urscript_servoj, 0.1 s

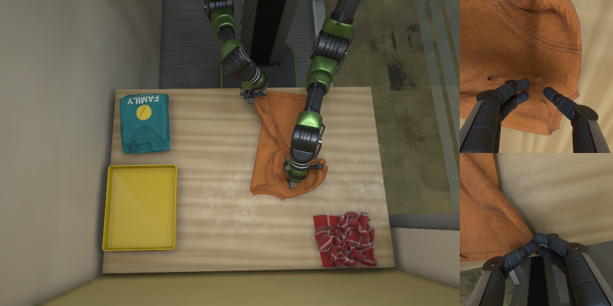R joints -10 -8 126 38 -101 121, 392 -101 48, 0 0 -100, -14 -99 0, 0, tips 0 -6 142, 12 6 144, -12 7 144. L joints -19 33 69 -13 -64 -159, 701 25 42, 0 -2 -100, 100 0 0, 22, tips 0 20 146, 12 -19 147, -12 -19 147. Torso joints 557. Base. Camera 859 -205 1093, -22 1 -97, 1 100 1
servoj([-0.1668, -0.1400, 2.1997, 0.6716, -1.7574, 2.1131]) # right
rq_move(255) # right
set_thumb([0.000, -0.006, 0.142]) # right
set_index([0.012, 0.006, 0.144]) # right
set_middle([-0.012, 0.007, 0.144]) # right
servoj([-0.3342, 0.5823, 1.2070, -0.2187, -1.1196, -2.7740]) # left
rq_move(211) # left
set_thumb([0.000, 0.020, 0.146]) # left
set_index([0.012, -0.019, 0.147]) # left
set_middle([-0.012, -0.019, 0.147]) # left
set_torso([0.557])
set_base([0.000, 0.000, 0.0000])

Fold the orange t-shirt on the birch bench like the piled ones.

set_thumb([0.000, 0.008, 0.134]) # right
set_index([0.012, -0.007, 0.138]) # right
set_middle([-0.012, -0.005, 0.139]) # right
servoj([-0.3364, 0.5826, 1.1855, -0.2288, -1.1020, -2.7630]) # left
set_index([0.012, -0.020, 0.147]) # left
set_middle([-0.012, -0.020, 0.147]) # left
set_base([0.000, 0.000, 0.0001])
